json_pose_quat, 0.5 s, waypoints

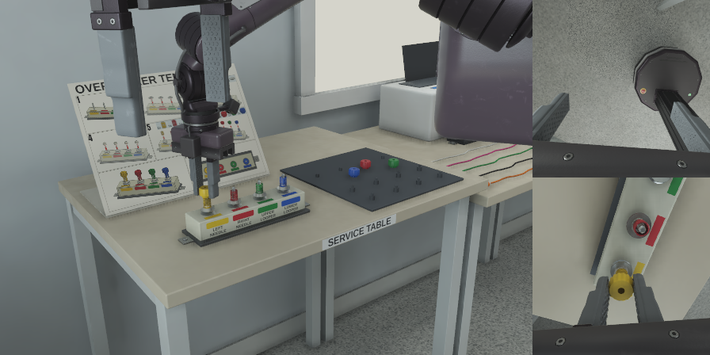R 559 -51 943, 0 0 -100, -100 9 0, 25. L 286 394 1220, 0 0 -100, 0 -100 0, 110. Base. Camera 37 742 1308, 42 -84 -34, -90 -43 -3
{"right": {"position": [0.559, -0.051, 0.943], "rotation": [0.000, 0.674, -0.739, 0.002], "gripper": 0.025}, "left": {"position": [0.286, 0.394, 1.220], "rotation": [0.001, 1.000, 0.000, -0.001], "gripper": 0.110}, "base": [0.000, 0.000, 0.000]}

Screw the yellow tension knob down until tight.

{"right": {"position": [0.559, -0.051, 0.944], "rotation": [0.001, 0.157, -0.988, 0.002], "gripper": 0.000}, "left": {"rotation": [0.001, 1.000, 0.000, 0.000]}}
